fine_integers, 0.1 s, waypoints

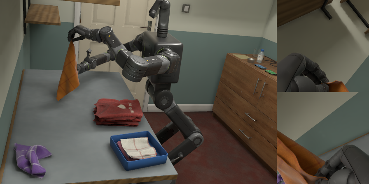R 504 -28 132, 2 98 -19, 100 -2 4, 0, tips 15 40 125, 22 50 126, 5 50 125, -13 47 122, -28 49 109. L 519 29 363, 55 -40 -73, -59 43 -68, 0, tips 14 -48 124, 20 -58 124, 4 -57 126, -13 -52 122, -28 -54 109. Base. Camera 586 1617 784, -26 -88 -40, -96 23 13
50446,-2813,13218,-13499,-13655,-11536,0,1515,4026,12528,2238,5015,12564,463,5034,12548,-1251,4714,12179,-2793,4865,10937,51921,2873,36284,-12018,23603,-9242,0,1409,-4785,12359,2046,-5799,12429,384,-5695,12587,-1281,-5246,12192,-2791,-5439,10942,0,0,0

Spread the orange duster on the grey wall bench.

51829,-6072,14531,-14011,-14322,-11358,0,1714,6317,11630,1955,3649,11983,486,4454,12248,-1251,4707,12179,-2766,4937,10935,53308,2804,36048,-11978,23814,-9027,0,1699,-6390,11661,2006,-5097,12184,453,-5073,12279,-1281,-5316,12193,-2789,-5443,10943,-6,14,-2
